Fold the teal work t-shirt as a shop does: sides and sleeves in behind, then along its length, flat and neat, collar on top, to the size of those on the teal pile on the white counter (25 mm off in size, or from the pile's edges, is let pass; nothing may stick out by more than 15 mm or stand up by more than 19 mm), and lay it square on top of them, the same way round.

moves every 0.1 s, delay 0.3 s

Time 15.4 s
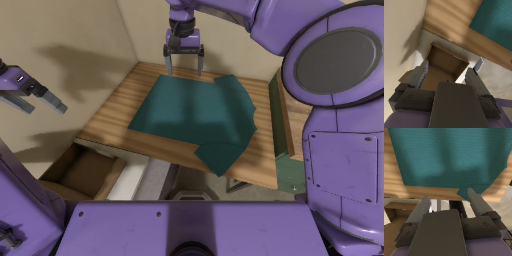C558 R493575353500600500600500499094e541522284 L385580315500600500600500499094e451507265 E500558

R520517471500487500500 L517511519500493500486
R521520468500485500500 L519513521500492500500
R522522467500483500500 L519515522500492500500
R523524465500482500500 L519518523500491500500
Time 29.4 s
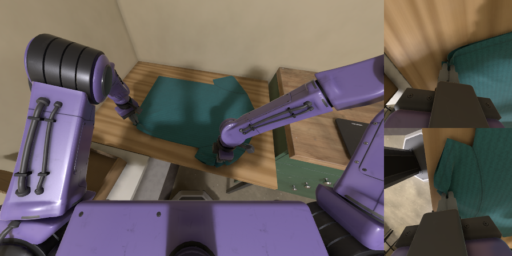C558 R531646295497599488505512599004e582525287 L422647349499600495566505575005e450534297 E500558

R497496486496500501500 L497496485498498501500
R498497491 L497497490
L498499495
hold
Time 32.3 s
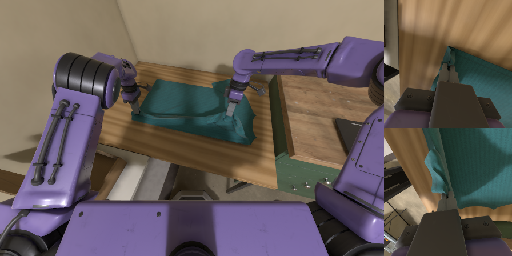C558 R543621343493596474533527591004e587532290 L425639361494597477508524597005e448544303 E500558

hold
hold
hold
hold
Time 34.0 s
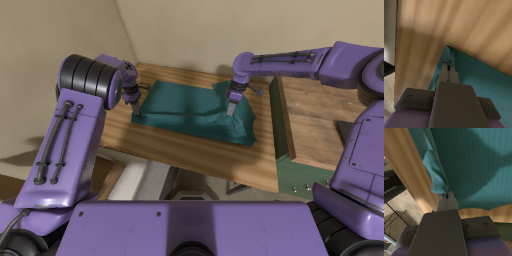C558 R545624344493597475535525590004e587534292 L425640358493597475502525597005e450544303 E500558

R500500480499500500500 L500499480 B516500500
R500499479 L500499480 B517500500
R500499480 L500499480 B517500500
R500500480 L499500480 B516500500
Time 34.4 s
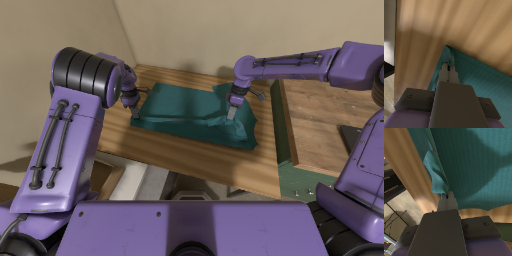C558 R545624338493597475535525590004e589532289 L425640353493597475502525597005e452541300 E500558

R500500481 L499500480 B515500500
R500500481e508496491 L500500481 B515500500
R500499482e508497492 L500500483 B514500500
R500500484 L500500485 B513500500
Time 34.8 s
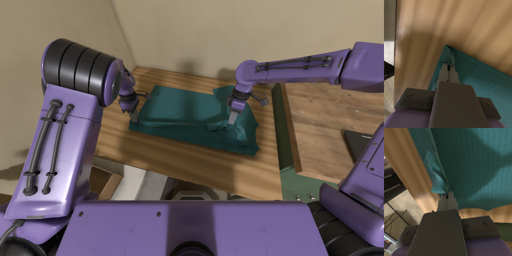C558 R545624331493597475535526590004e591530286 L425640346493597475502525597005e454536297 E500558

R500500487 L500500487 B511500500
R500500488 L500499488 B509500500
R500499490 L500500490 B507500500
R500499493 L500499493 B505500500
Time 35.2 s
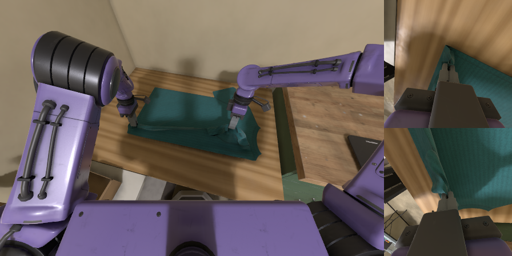C558 R544624325493597475535526590004e594528283 L425640340493597475502525597005e456533295 E500558

R500500495 L500500495e504499498
R500500498 Le504500499
hold
hold
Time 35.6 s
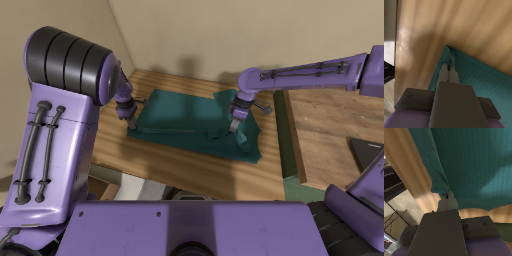C558 R544624322493597475535526590004e595527281 L425640337493597475502525597005e456532294 E500558

hold
hold
hold
R501503502497500500500 L500501501498499501500
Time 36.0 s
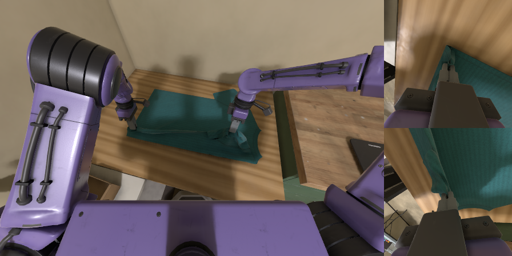C558 R544624322493596475535526590004e595527281 L425640336493597475502525597005e457532293 E500558

R501507504495501501500 L500502501495498503500e496507506
R502511508492501502500 L500504503492497504500e492510509
R502514509490501502500 L501505504490497504500e488512512
R502516510488501502500 L500505504489496505500e486515513
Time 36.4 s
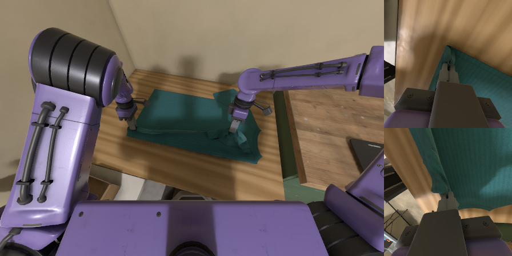C558 R545624322493596473535528589004e595527282 L425640336493596474502526596005e457532294 E500558

R502517509487501502500 L500505503488496506500e485518514
R502519509487501503500 L500506503488496506500e484521515
R502520508486501503500 L500507503487496506500e488525515
R502521508486501503500 L501508503487495506500
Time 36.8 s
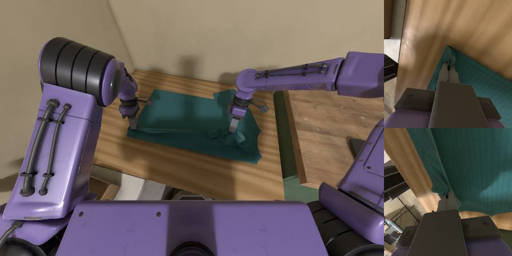C558 R545630325490591460535541584004e592535289 L425642337488591461495539592005e453538298 E500558

R502522507486502503500 L500508502486495507500
R502521506486502502500 L500508502487495507500
R501521505487502502500 L500507501487496506500
R501520504488501502500 L500507501488496506500
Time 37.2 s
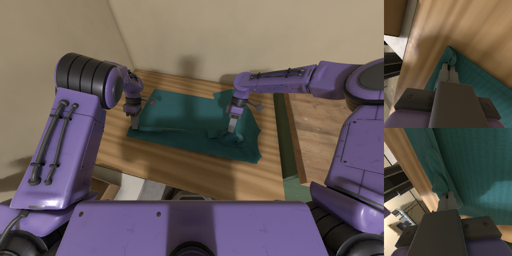C558 R546636328487584447535554577004e589542295 L425644338485584448488550586005e450544302 E500558

R500519503489501502500 L500507501489496505500
R501517501490501502500 L500506500490496504500
R500514501491501502500 L500505500492497504500
R500509500
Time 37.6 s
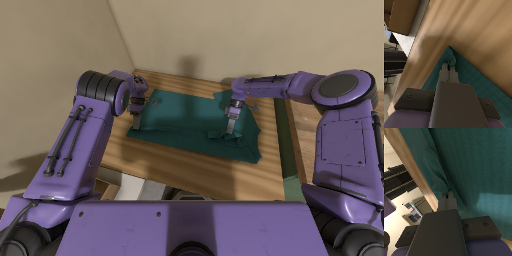C558 R547643330483574435534566566004e585553302 L425647339482574435480562576005e447556307 E500558

hold
L500500500499500500500
hold
R500500500
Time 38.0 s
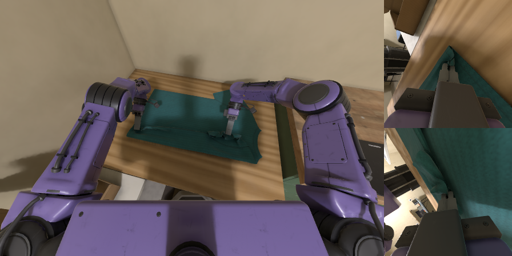C558 R547648330481567428533573559004e581562305 L426648339481567429474567570005e445565308 E500558

hold
hold
hold
hold
hold
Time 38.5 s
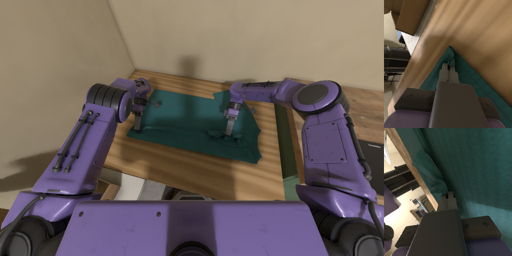C558 R547648330481567428534573559004e581563305 L426648339481567428475567569005e445566309 E500558

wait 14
R499498498500500500511 L501499498500500500510
R499496497500500500526 L501497496500500500525
R498494495 L502494494
R497494495 L502497493
R497495497
hold
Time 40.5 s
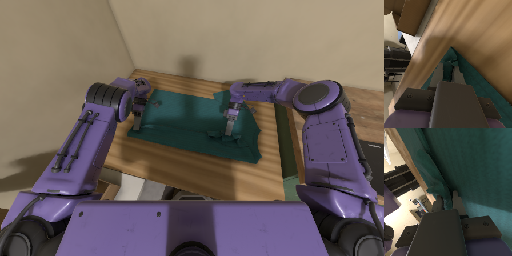C558 R546647330481567428533573560030e581562305 L426647339481567428475567569030e445565309 E500558

R501499504502499499500 L501499503503500499500
R503500511505499499500 L501500508505501498500
R504500518508499498500 L502500514508501497500
R505500522510499498500 L502500517510501497500
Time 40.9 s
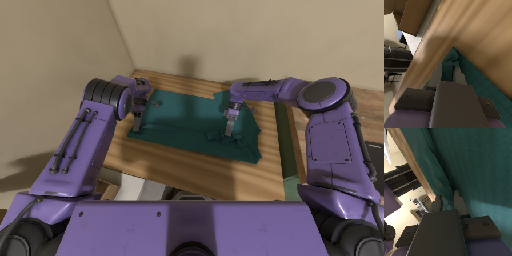C558 R546646328481567428534573560030e582560304 L426646337481567428475567569030e446562308 E500558

R506499524512499498500 L503498519512501496500
R507498525512499498500 L503497519512502496500
R507496525512499498500 L504496519512502495500
R507495525512499498500 L504495519511502496500
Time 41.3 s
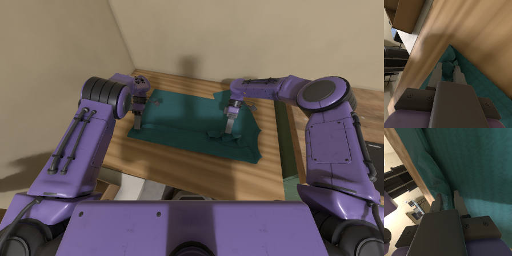C558 R547646334484574435534566566030e581559304 L427646342483574435478561576030e446559308 E500558

R506494523511499498500 L503495517510501496500
R505495519509499498500 L502495514509501497500
R503496511506499499500 L501496509
hold
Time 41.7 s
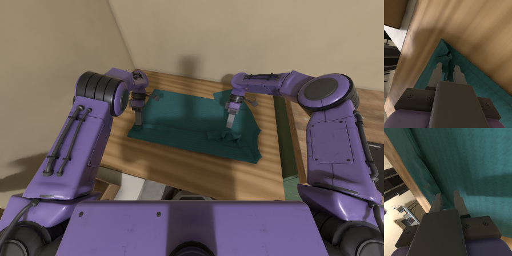C558 R549645342486582444535557574030e580557304 L428645347485582445482553583030e446556307 E500558

hold
R500500500
hold
hold
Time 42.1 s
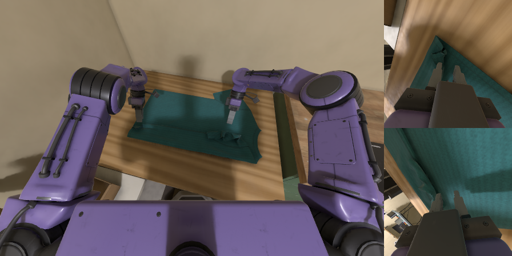C558 R551643347488586451535550579030e580555304 L429644351487587451484546587030e446554306 E500558

R498496495502500499470 L499497498502502499470
R496491490504499499500 L497493496505503498500
R493487484507499499500e515473486 L494490492507505497500
R492485479509498499500e517470483 L493488489508506497500
R490485474510498498500e516467480 L492488487509507496500
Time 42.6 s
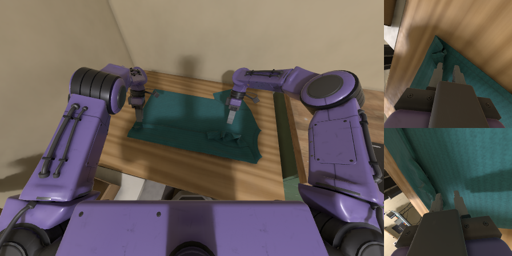C558 R550643346488587452535549580019e580555303 L429644351487587452484546587013e447553306 E500558

R489486472511497498500e513467479 L491489486510507496500
R488489469511497498500e511467477 L490491484510508495500
R487491467512497498500e509469477 L489493483511508495500
R487495465512497498500e506472478 L490496482511509495500
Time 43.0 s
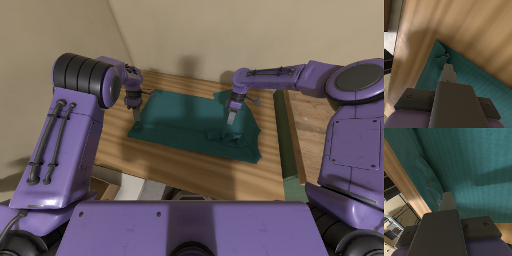C558 R548638340490591460534541585000e585545298 L427640348488591461492538592000e448543302 E500558

R487499466512497498500e502474480 L490499482512509495500
R488505467512497498500e498478483 L491503482511509495500
R489509471512497498500e493480487 L491506484511508495500
R490513474511497498500e488483491 L492509486511508495500
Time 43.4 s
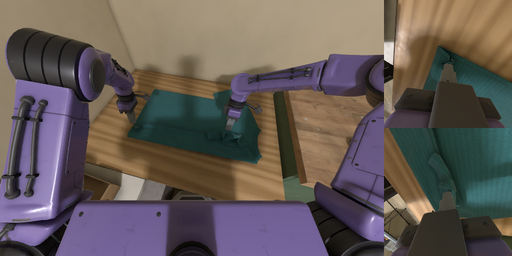C558 R543635329494596473532527591000e589533290 L423638343490596474503526596000e448531295 E500558

R492515479511497498500e483485495 L493512488511508495500
R494518483510497498500e479488498 L495515491510507495500
R495519488510498498500e476491501 L497516493509507496500
R497520492509498498500 L498516496508506497500
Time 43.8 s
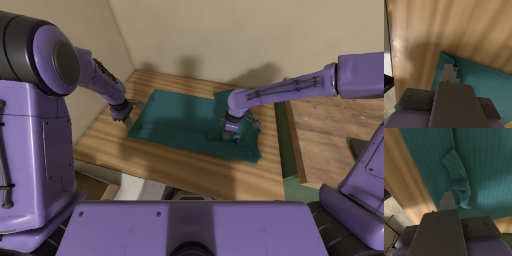C558 R539638318498599489529512595000e585525285 L420640337495599490515511598000e442523289 E500558

R498518496507498499500 L499514498507505497500
R500512498504499499500 L500510499
R500506499 L500505499
R500502499501500500500
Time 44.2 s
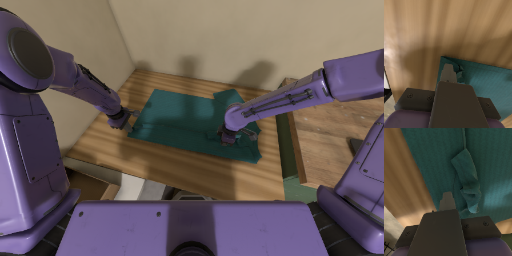C558 R538644314500600499527501596000e579523285 L419645334499600500523500597000e437522289 E500558

hold
hold
hold
hold
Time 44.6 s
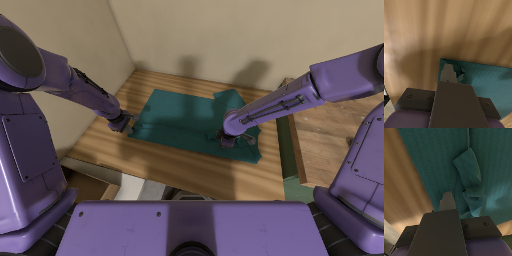C558 R537647313501600503526497597000e575522286 L419647334501600503525496597000e434522289 E500558

R500502501 L499502501
R501504501 L499505501
R501506501 L499507500
R500506500500499499500 L500507500
R500505500 L500506500
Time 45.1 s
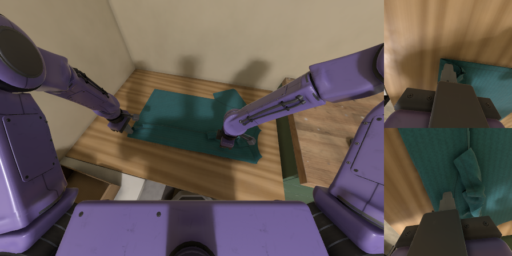C558 R537648314501600503526497597000e574522286 L418648334501600503525496597000e433523289 E500558

R500505500 L500505500
R500504500 L500504500
R500504500 L500504500
R500504500 L500504500
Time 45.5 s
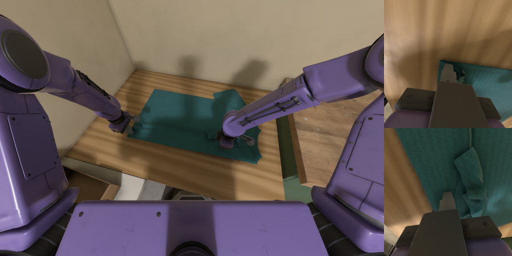C558 R538650314501600503525497597000e573523287 L418650334501600503525497597000e433524290 E500558

R500504500 L500505500
R500504500 L500504500
R500504500 L500504500
R500500500 L500500500
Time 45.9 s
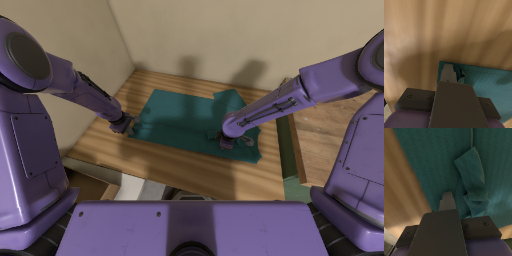C558 R537651314501600503525497597000e571524288 L418651334501600503525496597000e432525291 E500558

hold
hold
hold
hold
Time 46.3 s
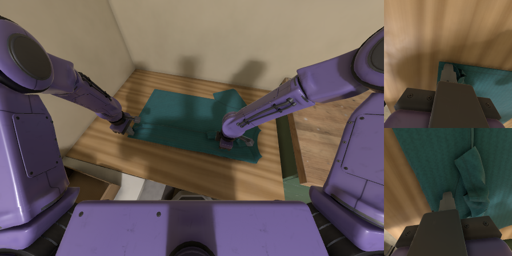C558 R537652314501600503525496597000e571524289 L418652335501600504525496597000e432525292 E500558

hold
R501501503 L501501502
R501501506500500500512 L502501505500500500512
R502500508 L502501507
R502500509500500500524 L502501509500500500524
R502500509 L502500509
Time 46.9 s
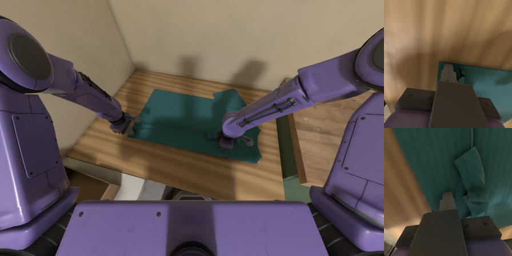C558 R538651314501600503525497597000e571524289 L418652335501600503525496597000e433525292 E500558

R502501509500501500535 L502500509500501500511
R502500508 L502500509
R502501508500500500512 L502500508500500500512
R503500509 L502500508
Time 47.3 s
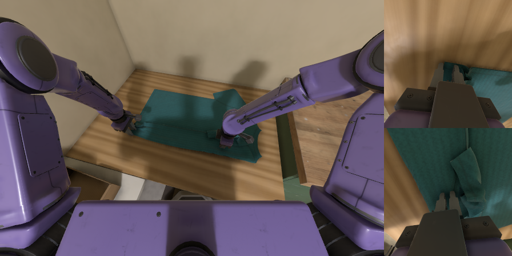C558 R538651317501600503525497597027e573525289 L419652337501600503525496597035e433526292 E500558

R502501509501500500512 L503500508500500500512
R502500509 L503500509
R502500508500500500511 L502500509500500500512
R503500509 L502500509
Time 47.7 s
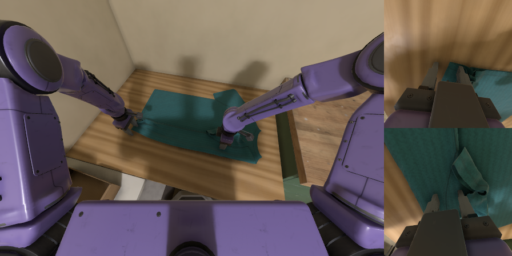C558 R539651320501600503525497597059e575526290 L420652340501600503525496597059e434527293 E500558

R503501509500500500512 L502500508500500500512
R502501509 L502500509
R502500508501500500512 L502500508500500500511
hold
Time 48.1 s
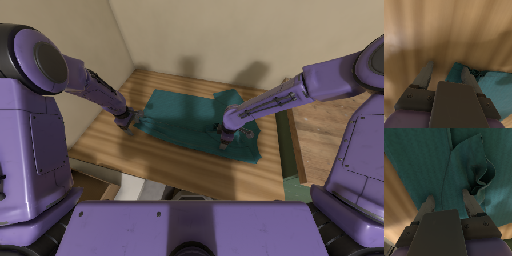C558 R540651323501600503525497597082e576527290 L421651343501600503526497597083e435528294 E500558

hold
L500500501
hold
hold
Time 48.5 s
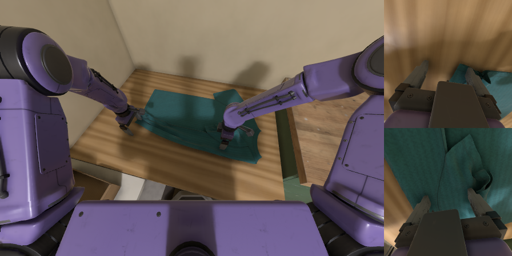C558 R540651325501600503525497597094e577528291 L421651345501600503526497597094e436529295 E500558

L500500500
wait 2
L500500500498500501500
L500499500495499502500
L500499500493499503500
L500499500494500502500
L500500497496500501500
R500501501 L498500494
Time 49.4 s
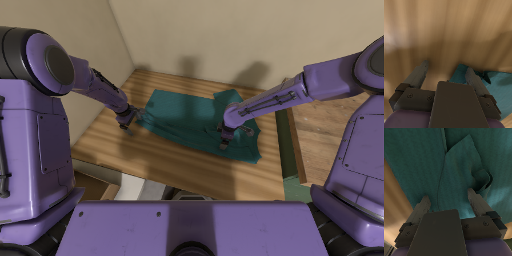C558 R540651325501600504525496597094e577528291 L421651346500600501525499597094e437530296 E500558

L497501489
L496501487
L496501485
L496501484
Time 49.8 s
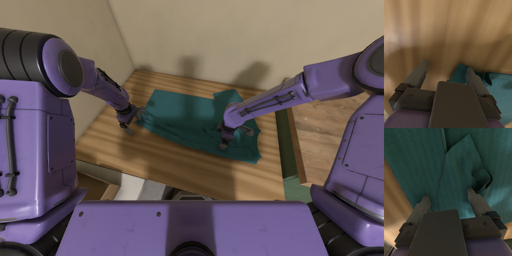C558 R540651325501600503525496597094e577528291 L421651345499600496525504597094e439531296 E500558

L495501483
L495500483
L495501482
L495501482
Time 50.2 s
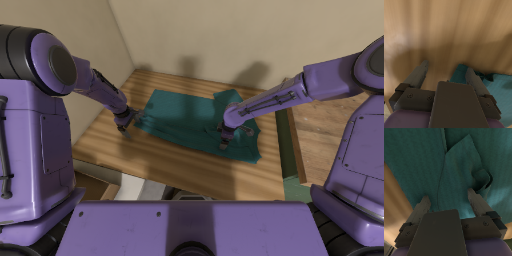C558 R540651325501600503525497597094e577528291 L420651340499600496525504597094e438529295 E500558

L494501481
L494500482
L495500482
L496501483
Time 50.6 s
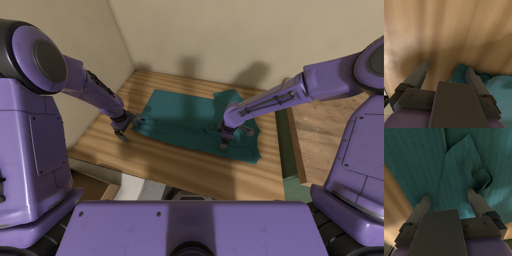C558 R540651325501600503525497597094e577528291 L418651334499600496525504597094e436526293 E500558

L496501484
L496501486
L496500487
L496501489
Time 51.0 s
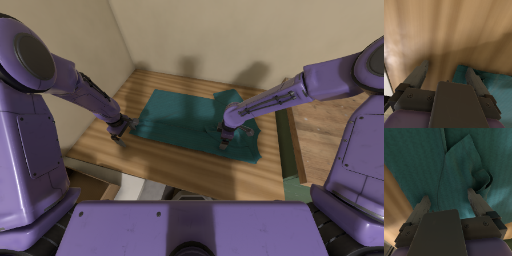C558 R540651325501600503525497597094e577528291 L416651328499600496525504597094e435524291 E500558

hold
hold
L500500499
hold
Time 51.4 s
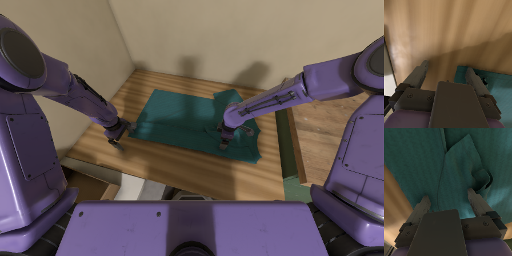C558 R540651325501600503525497597094e577528291 L415651323499600496525504597094e433522289 E500558

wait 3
R500498501497500500500 L500501502499500501500
R501495502493500501500 L500501504498500501500
R503494506490500503500 L500501505
R505494511489500503500 L500501505499500500500
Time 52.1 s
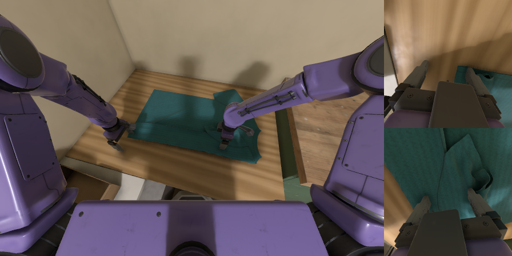C558 R540651325501600503525497597094e578528291 L414651323498600496525504597094e433522289 E500558

R506496515492500502500
R506498517 L499501502
R507500517 L499498501500499500500
R507500517 L500494501500498500500
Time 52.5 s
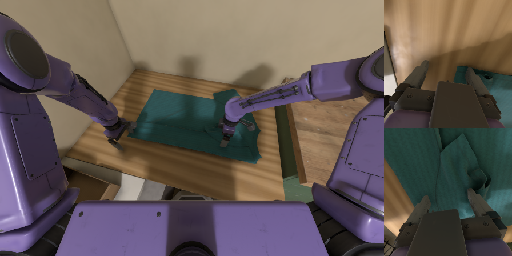C558 R542649328498600491525509596094e584534292 L414651324498600495525506597094e434523290 E500558

R507500517 L501491503500497500500
R507500517 L502488505500496500460
R507500517 L503486508501495500460
R508500517 L505485511501495500460
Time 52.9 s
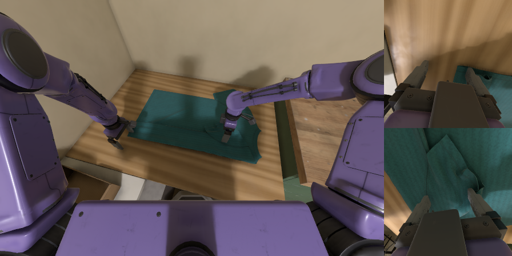C558 R544649333498599490525510596094e585536293 L414650324498600495524506597094e434523289 E500558

R507500517 L507486516501495500479
R507499517e505509503 L509486520501494500500
R506495516501501500500e505506501 L511486525501494500500
R506491515502501500500e504501499 L513487529501494500500
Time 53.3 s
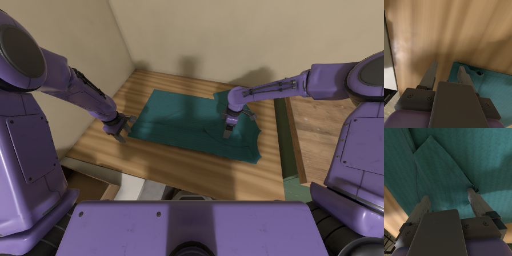C558 R547649339498599490525510596094e586538295 L416645327498600495519505598040e436521288 E500558

R507487517503502500500 L515488533502494499500
R509483520504503499460 L516489536502494499500
R513482523504503499460 L517491539502494499500
R515481525504504498460 L518492542501495500500
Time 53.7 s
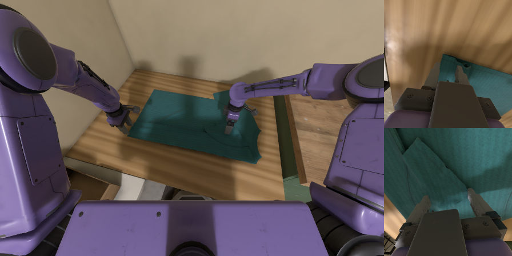C558 R549647344498600491526509596094e587540295 L419640336499600496511504599040e440521288 E500558

R518482526504504499476 L518493542501495500500
R520483526504503499500 L518494541501496500500
R520485524504503499500 L517495537501496500500
R518487521 L515496533501497500500
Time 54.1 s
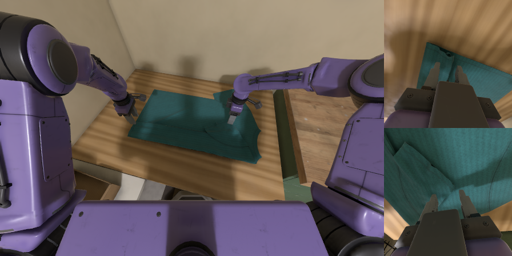C558 R553641352499600496530504595054e588539294 L425637349499600498505502600040e444525291 E500558

R511492513502502499500 L510498522
hold
R501499501
R500499500
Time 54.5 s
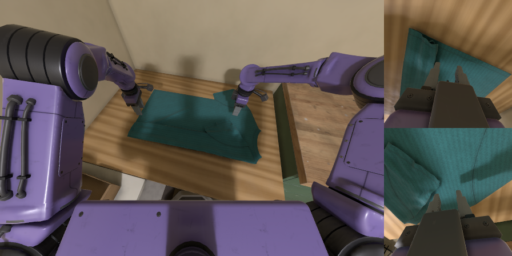C558 R560636360500600500533500594040e589539294 L431636362499600499500501600040e446531296 E500558

hold
B501500500
B509500500
B524500500
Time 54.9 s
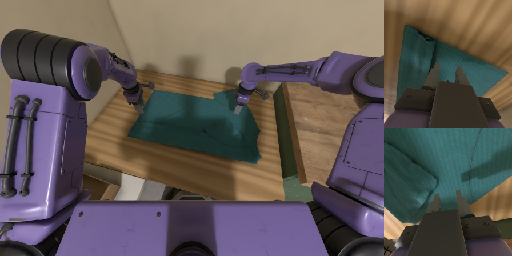C558 R560635361500600500534500594040e589539294 L432636363500600499500501600040e447533297 E500558

B540500501
B551500501
B554500501
B550500500
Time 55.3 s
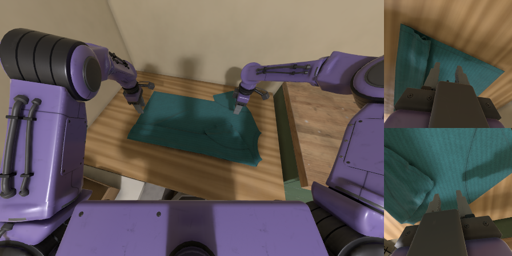C558 R560635362500600501534499594040e589539296 L432635364500600500500500600040e446533299 E500558

L500498498 B540500500
B524500500
hold
hold
